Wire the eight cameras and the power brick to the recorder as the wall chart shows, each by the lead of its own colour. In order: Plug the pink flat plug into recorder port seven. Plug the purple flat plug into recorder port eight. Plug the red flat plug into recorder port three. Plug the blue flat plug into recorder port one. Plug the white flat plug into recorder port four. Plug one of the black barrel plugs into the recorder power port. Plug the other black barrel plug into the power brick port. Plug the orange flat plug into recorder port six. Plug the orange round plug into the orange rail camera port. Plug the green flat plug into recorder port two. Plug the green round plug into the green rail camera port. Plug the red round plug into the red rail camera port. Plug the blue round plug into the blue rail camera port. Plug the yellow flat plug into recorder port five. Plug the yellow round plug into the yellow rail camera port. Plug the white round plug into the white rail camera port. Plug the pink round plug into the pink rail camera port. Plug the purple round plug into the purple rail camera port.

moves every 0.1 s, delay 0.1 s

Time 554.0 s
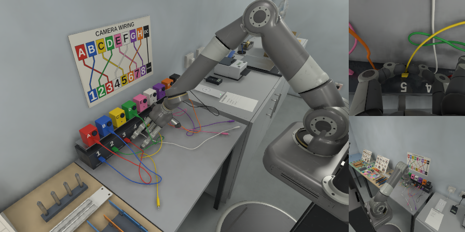C537 R471673448455587523452498413002t500485659i530625657m500511661r470625657e568540428

Rt500510493i500494505m500484490r500493506
Rt500513492i500493506m500480487
Ri500492506m500481487r500492506
R499498500t500512493i500492506m500481488r500492506
R499497500i500492506r500492506
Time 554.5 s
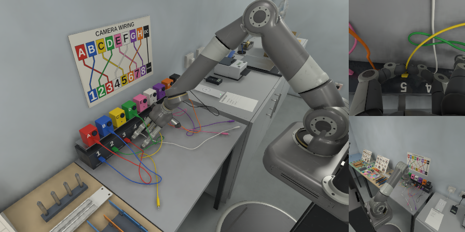C537 R471673448455587523452498413000t500486657i530616664m500508659r470617664e568540428

Rt500508496i500492505m500487493r500492505
Rt500509495i500492505m500485492r500492505
Rt500511494i500492505m500483490r500492505
Rt500513492i500492505m500480487r500492505
Rt500515491i500492505m500477485r500492504
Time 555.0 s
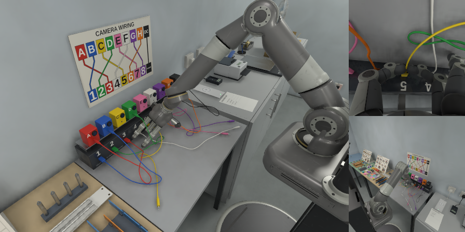C537 R471672448455587523451498413000t500486657i530605671m500508659r470605672e569540428

Rt500516490i500494503m500475483
R499499501
R497499501t500516490r500496502
R495499502i500498501m500475483
R494499504i500497501
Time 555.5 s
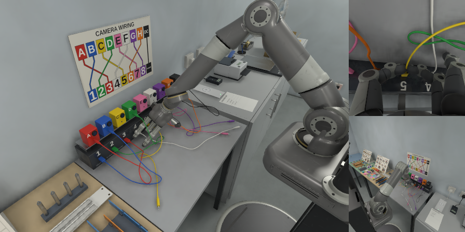C537 R471672447456587523451498413000t500487657i530598675m500508659r470597675e569540428

R493499505
R492499506
R491499506
R492499505
R491498505
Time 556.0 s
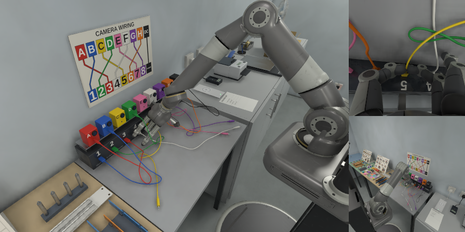C537 R470672449456587523451498413000t500487656i530595676m500508658r470595677e568541429

R491498505
hold
R491498505
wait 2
R492499503t500515491i500501499m500476484r500501499
R494499502t500508495i500510495m500486491r500510495
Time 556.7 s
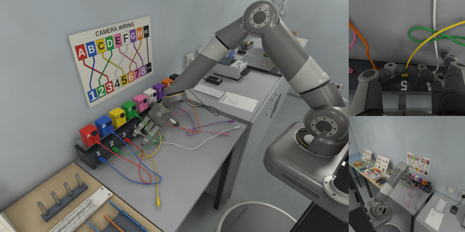C537 R470672449456587523451498413000t500487656i530595676m500508658r470595677e568541429

R497500501t500497500i500517491m500502499r500523486
R498500501t500490502i500523486m500512502r500523486
R499499500t500490502i500519487m500513502r500519486
R500497500t500490502i500515489m500513502r500512490
R501493499t500494501i500509493m500505501r500507494
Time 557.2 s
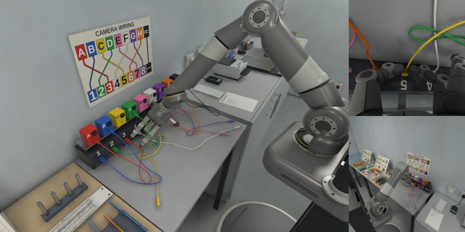C537 R470672449455586523451498413016t500479658i530618662m500519660r470619661e569540428

R502490499t500499500m500501500
R506492501500504500500
R511494504499508500500m500499500
R516492505499510500500m500499500
R521491506499512500500
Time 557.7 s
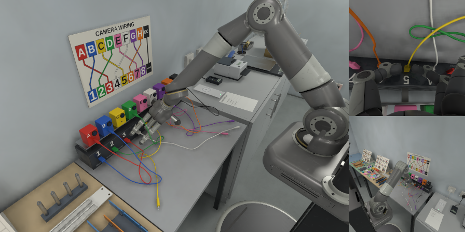C537 R473668450457587526445497417021t500477658i530625657m500521660r470625657e572536426

R523488505499513499500
R525487504498514498500
R526485502498514498500e515486494
R525484500498515498500
R522484497498516498500
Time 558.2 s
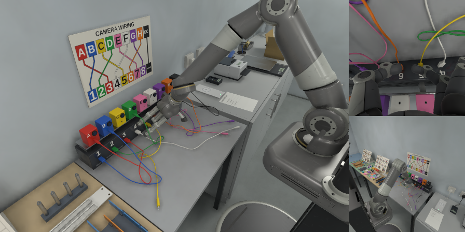C537 R487660452466588533425496434020t500477658i530625657m500521660r470625657e579527421

R518485494498516498500
R516485493497516498500
R516485493497516498500
R516485494497516498500
R516485493497516498500
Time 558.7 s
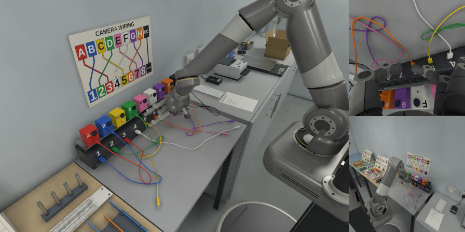C537 R498652449479590537408495460020t500477658i530625657m500521660r470625657e584521414

R516485493497515498500
R515486494498515498500
R513488495498513499500
R509491496498510499500
R505495498
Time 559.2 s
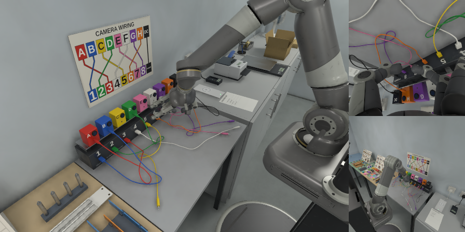C537 R506644446491592537401496487020t500477658i530625657m500521660r470625657e588518410

hold
hold
hold
R499499497500502500500
R498498492500505500500
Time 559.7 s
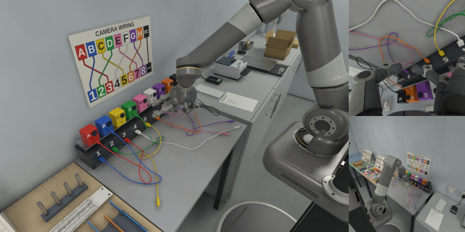C537 R507644445493593537401496490020t500477658i530625657m500521660r470625657e588518409

R496496483499509500500
R494495475499515500500
R490493465498524500500
R487491457497532500500
R487491454497538500500
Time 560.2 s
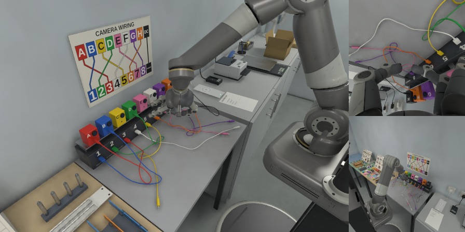C537 R503641431504594535402496521020t500477658i530625657m500521660r470625657e580520405

R488491455497541501500e474514495
R488492458497542501500
R489494461497542502500
R490498461497543503500
R491502462498543503500
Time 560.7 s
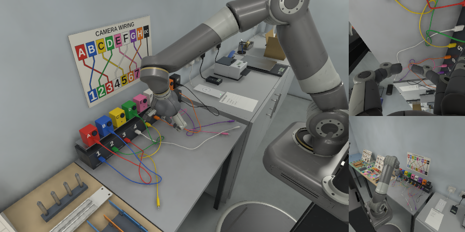C537 R497636407523596518448496585020t500477658i530625657m500521660r470625657e569526402

R491507464498542503500
R491511464499543503500
R491515465500543504500
R492519466500542504500e495503497
R493521466501543504500
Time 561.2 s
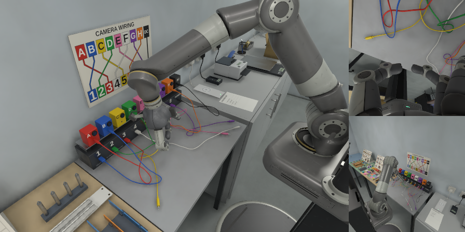C537 R492642386523597497529496596020t500477658i530625657m500521660r470625657e563530398

R492522465501542504500
R492522463502540504500
R492523463502539503500
R492526461502537503500
R491528461502534503500
